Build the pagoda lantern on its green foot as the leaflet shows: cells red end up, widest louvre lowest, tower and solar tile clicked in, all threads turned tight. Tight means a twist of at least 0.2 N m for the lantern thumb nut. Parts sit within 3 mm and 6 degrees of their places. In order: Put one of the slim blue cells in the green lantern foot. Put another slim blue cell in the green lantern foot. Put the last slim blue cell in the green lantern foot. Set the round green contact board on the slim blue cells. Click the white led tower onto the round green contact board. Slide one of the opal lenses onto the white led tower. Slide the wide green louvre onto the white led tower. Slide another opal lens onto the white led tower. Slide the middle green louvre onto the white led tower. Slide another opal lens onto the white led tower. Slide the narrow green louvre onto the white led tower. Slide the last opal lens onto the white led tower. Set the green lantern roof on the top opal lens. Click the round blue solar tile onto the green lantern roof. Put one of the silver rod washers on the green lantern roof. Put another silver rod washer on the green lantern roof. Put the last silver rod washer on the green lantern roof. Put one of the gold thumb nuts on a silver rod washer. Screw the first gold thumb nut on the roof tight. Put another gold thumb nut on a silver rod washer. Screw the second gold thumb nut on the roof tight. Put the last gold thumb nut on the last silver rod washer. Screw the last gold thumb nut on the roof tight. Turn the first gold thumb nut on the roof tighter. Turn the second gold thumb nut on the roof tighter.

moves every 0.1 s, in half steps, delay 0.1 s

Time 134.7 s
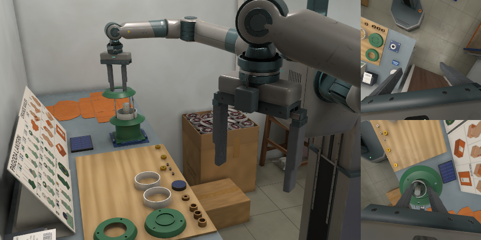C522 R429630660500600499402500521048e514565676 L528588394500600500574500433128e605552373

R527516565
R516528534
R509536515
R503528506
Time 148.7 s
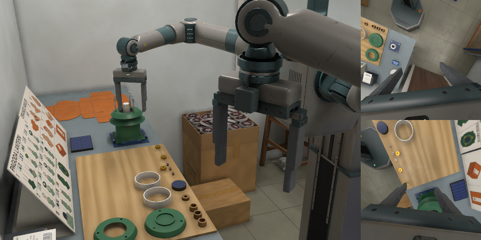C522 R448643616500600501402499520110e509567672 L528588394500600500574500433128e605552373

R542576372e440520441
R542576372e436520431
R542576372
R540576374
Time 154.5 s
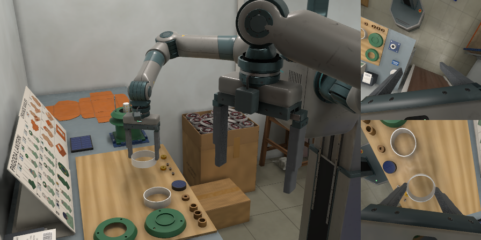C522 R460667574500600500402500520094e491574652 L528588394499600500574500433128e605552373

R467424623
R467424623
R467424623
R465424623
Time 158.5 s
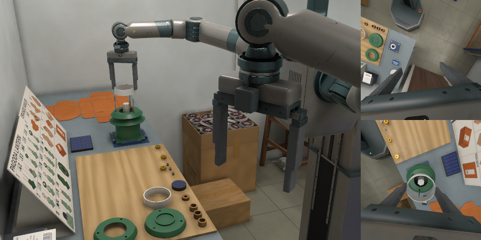C522 R433632669500600500402500521094e517566679 L528588394500600500574500433128e605552373

R502524500
R504534499
R504554499
R504572499
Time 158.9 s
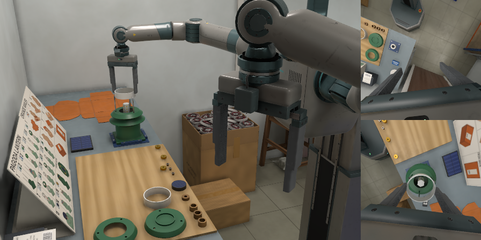C522 R433637669500600500402500522094e517567680 L528588394500600500574500433128e605552373

R502582500
R502580500
R502562500
R504544499
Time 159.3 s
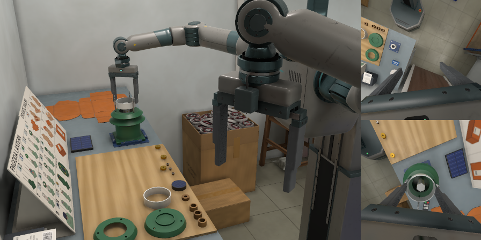C522 R433649669500600499402501522094e517571679 L528588394500600500574500433128e605552373

hold
hold
R502502500
hold
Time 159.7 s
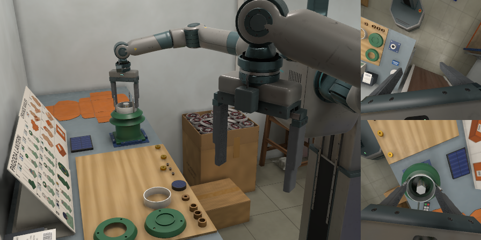C522 R433653669500600500402500522094e517573679 L528588394499600500574500433128e605552373

hold
R502502500500500500510
hold
hold
hold
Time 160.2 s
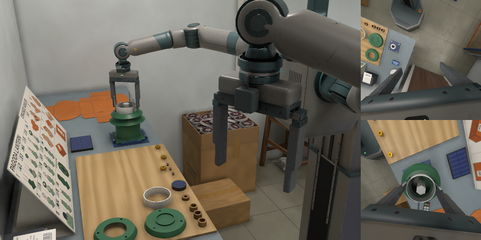C522 R433654669500600500402500522104e517573679 L528588394500600500574500433128e605552373

hold
hold
hold
R502478500
R502456500
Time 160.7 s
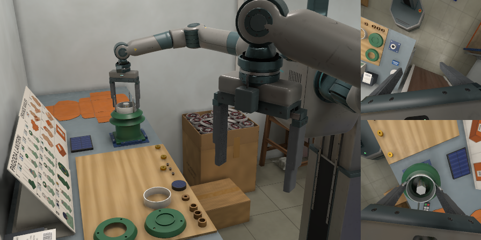C522 R433654668500600500402500522104e517573679 L528588394500600500574500433128e605552373

R502416500e502472500
R501388496e500464498
R505384479e495460495
R507400456
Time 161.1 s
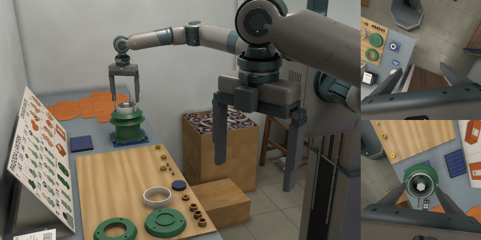C522 R433641668500600499402500522104e518568680 L528588394500600500574500433128e605552373

R509436417
R510468385
R512492362
R512504352
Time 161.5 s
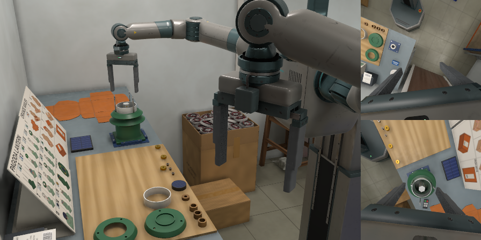C522 R433631658500600500402500522104e517565679 L528588394500600500574500433128e605552373

R514514352
R514522352e452490457
R515532354e448496452
R515538354498500500460e445496446
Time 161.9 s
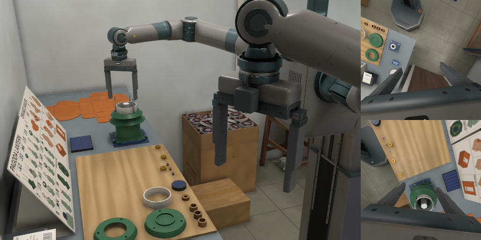C522 R435633635500600500402500522104e511565674 L528588394500600500574500433128e605552373

R515542356498500500460
R513546358498500500460
R513546358498500500468
R513546358
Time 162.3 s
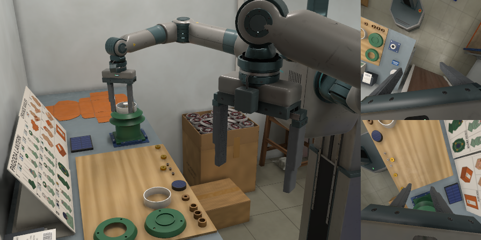C522 R437641608500600500402500522041e500565663 L528588394500600500574500433128e605552373

R513546356
R513546358e436510409
R513546358
R513546358500498500500
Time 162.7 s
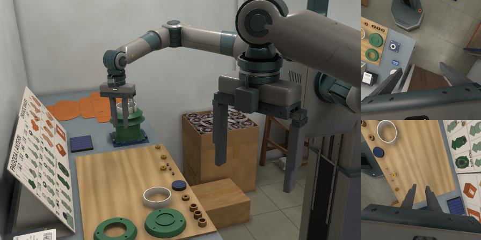C522 R438649585500600500402500522032e490567649 L528588394500600500574500433128e605552373

R513546358
R513546358
R513546358
R513546358
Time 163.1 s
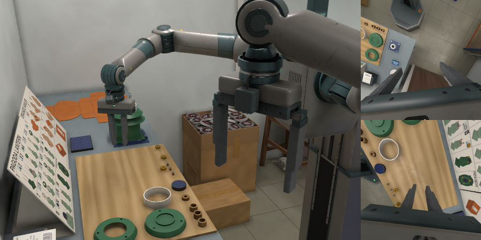C522 R440656562500600501402500521032e481570632 L528588394500600500574500433128e605552373

R513546358e464526376
R513546358
R513546358
R514546360
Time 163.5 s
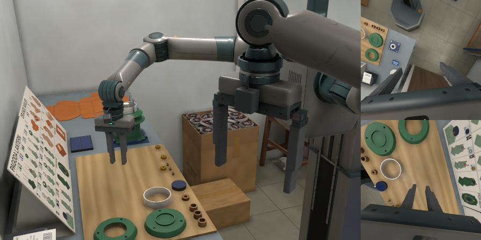C522 R441663542500600500402500521032e476573617 L528588394500600500574500433128e605552373

R514546360
R511546358
R513546358
R511546358
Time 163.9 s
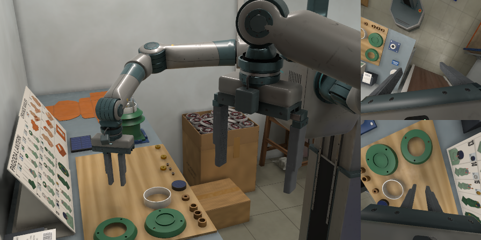C522 R443672517501600501402500521032e474581590 L528588394500600500574500433128e605552373

R514546360
R513544366
R510536389
R509526417
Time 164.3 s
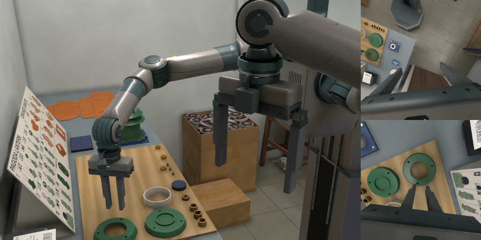C522 R444679494501600501402501521032e478589567 L528588393500600500574500433128e605552373

R504514453
hold
hold
hold
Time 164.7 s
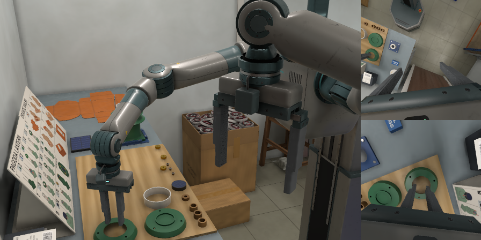C522 R445682486500600500402500521032e480591560 L528588394500600500574500433128e605552373

R502498502
hold
hold
hold
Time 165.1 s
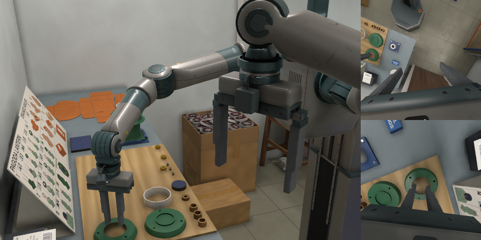C522 R445682485500600500402500521032e480591560 L528588393499600500574500433128e605552373

R501496506
hold
hold
hold
hold
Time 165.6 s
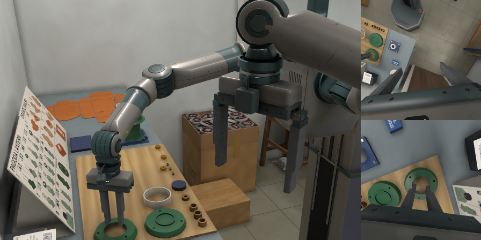C522 R445682486500600500402500521032e480591560 L528588394500600500574500433128e605552373

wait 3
R500508502
R500516502
R500528502
R502532502
R502532502
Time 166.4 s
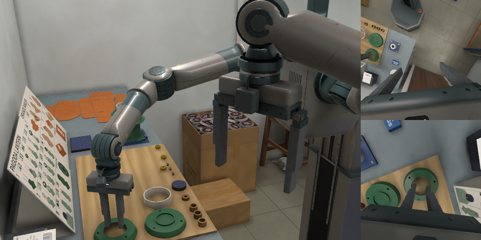C522 R445685486500600500402500521032e480592560 L528588394500600500574500433128e605552373

R502528502
R502518502
R500508502498500500522
hold
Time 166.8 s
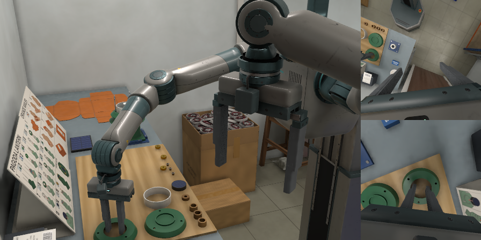C522 R445690485500600500402500521032e481595559 L528588394500600500574500433128e605552373

R501500504
hold
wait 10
R503482504
R503464504
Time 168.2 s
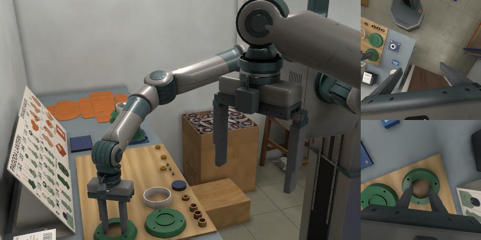C522 R445690485500600500402500521048e481596559 L528588394500600500574500433128e605552373

R502446510
R500440524
R498442559
R495444594e469452592
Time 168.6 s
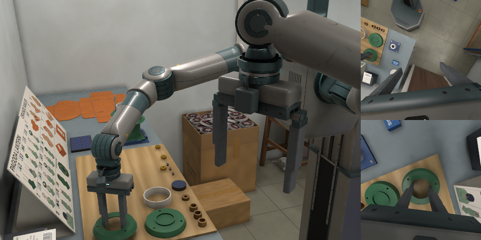C522 R445684487500600500402500521048e479592562 L528588394500600500574500433128e605552373

R492446625
R493446641
R494446647
R494446647
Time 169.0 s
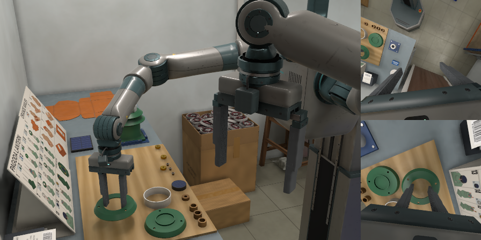C522 R443674506499600499402499521048e474582586 L528588394500600500574500433128e605552373

R492448647
R492448647
R492448647
R492448649
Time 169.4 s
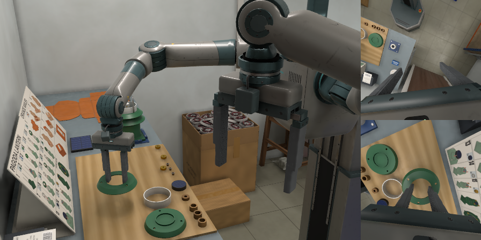C522 R442666529499600499402500521048e475576609 L528588394499600500574500433128e605552373

R492448647e526464619
R492448647
R492448647
R492448647
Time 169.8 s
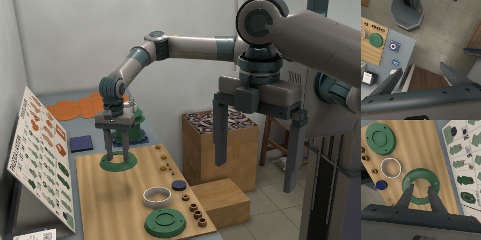C522 R440659549500600499402500521048e478571624 L528588394500600500574500433128e605552373

R492450647
R492448647
R494450647
R491448645e558480592
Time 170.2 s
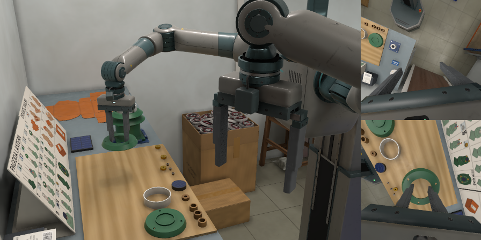C522 R439651573500600499402500521048e486568643 L528588394500600500574500433128e605552373

R493448645502498500500
R491448645
R492448647
R491448645
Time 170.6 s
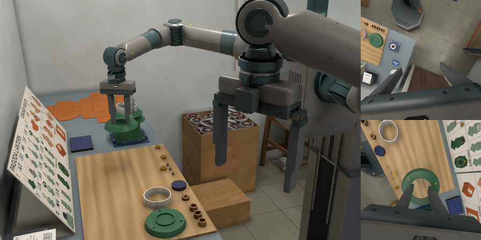C522 R437642599500600499402500520048e498565661 L528588394500600500574500433128e605552373

R494450647
R493450645e551490552
R492454647
R492460647
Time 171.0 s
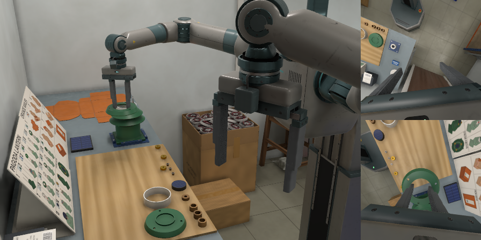C522 R436634622500600499402500520048e508564671 L528588394499600500574500433128e605552373

R492472651
R492482651
R493490653
R492496647
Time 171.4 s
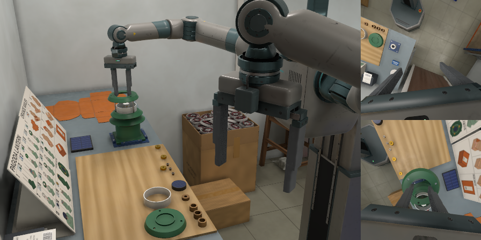C522 R434630643500600499402500520048e513564676 L528588394499600500574500433128e605552373

R492504627
R496514600e507506507
R498530563e502502502
R500540535e500508500
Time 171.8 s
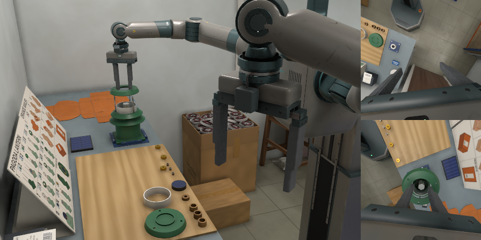C522 R433631666500600499402500520048e517566679 L528588394500600500574500433128e605552373

R500532514
hold
hold
hold
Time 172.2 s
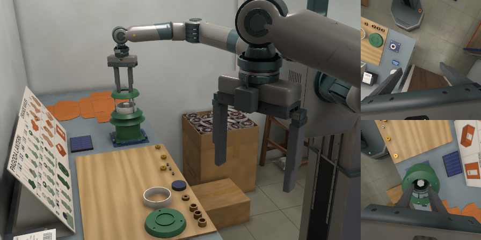C522 R432637669500600500402500520048e517567680 L528588394500600500574500433128e605552373

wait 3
R504498497
hold
R504496497
hold
